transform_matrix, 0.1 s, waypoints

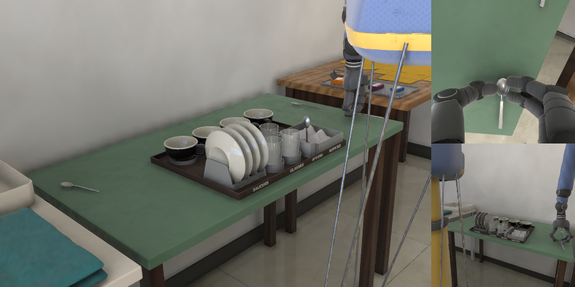R 160 -858 23, -3 -13 -99, -29 -95 13, 13, tips 0 -20 159, 15 14 160, -15 16 161. Base. Camera 144 954 618, 27 -89 -37, -96 -27 -5
matrix: 0.957 -0.290 -0.027 0.160 -0.291 -0.948 -0.128 -0.858 0.011 0.130 -0.991 0.023; gripper: 0.013; thumb: 0.000 -0.020 0.159; index: 0.015 0.014 0.160; middle: -0.015 0.016 0.161
base: 0.000 0.000 0.000

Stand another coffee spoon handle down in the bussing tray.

matrix: 0.756 -0.653 0.035 0.165 -0.654 -0.757 -0.001 -0.847 0.027 -0.022 -0.999 0.043; gripper: 0.000; thumb: 0.000 -0.017 0.157; index: 0.015 0.012 0.159; middle: -0.015 0.012 0.159
